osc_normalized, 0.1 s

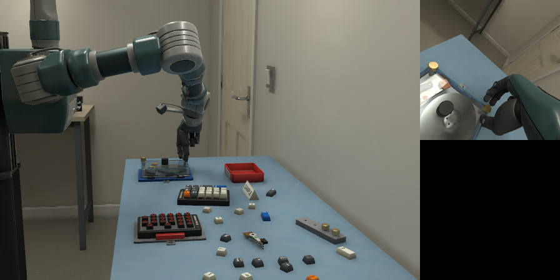R 440 152 903, 1 0 -100, -9 100 0, 23, tips 15 28 125, 24 66 125, 7 66 126, -10 40 66, -21 40 60. Base. Camera 297 -1285 1246, 15 97 -20, 99 -15 1

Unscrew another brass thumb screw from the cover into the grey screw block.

[0.000, 0.000, 0.000, 0.001, 0.001, 0.007, 0.54, 0.000, 0.017, 0.000, 0.000, -0.009, 0.000, 0.000, -0.016, 0.000, 0.000, 0.000, 0.000, 0.000, 0.000, 0.000, 0.000, 0.000, 0.000]
